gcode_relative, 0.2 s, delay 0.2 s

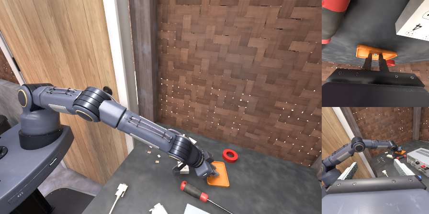R 401 -185 297, 33 94 -13, 90 -35 -24, 110. L 810 206 21, 63 29 -72, -42 91 0, 19. Camera 710 -239 595, -22 80 -55, 96 26 0

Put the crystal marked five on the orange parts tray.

T2 G91 G1 X-1.9 Y-0.7 Z4.1 A-0.2 B0.8 C0.0 S30.5
